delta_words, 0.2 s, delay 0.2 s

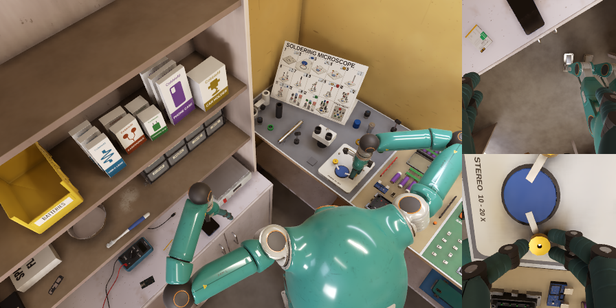R 430 1306 715, -1 100 -1, 61 1 79, 20, tips 0 -19 145, 12 18 147, -12 18 147. L -178 1146 451, 0 100 0, 98 0 19, 126, tips 0 75 145, 12 -74 147, -12 -74 147. Base. Camera 1350, -8 84 54, 100 9 0

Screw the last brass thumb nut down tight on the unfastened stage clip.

R down 1 cw 12 close 18t500508497i500495498m500494498 B500500500
